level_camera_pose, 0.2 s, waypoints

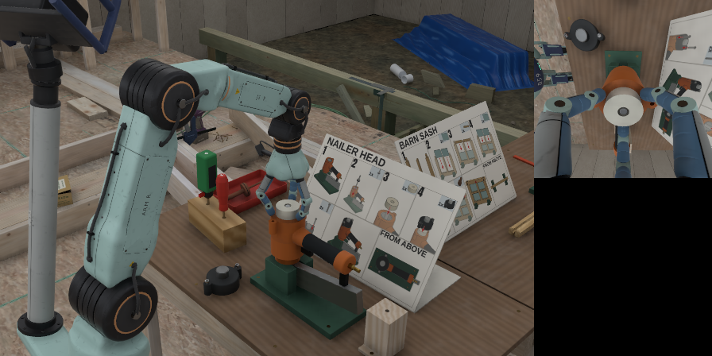R 39 751 1242, 0 100 0, 98 0 22, 57, tips 0 -37 146, 32 18 146, -32 19 146. Base. Camera 971, 0 48 88, 100 1 0
R510688561500600500598500522057t500500500i500500500m500500500 B500500500

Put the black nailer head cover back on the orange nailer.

R510687561500600500598500522061t500498500i501502500
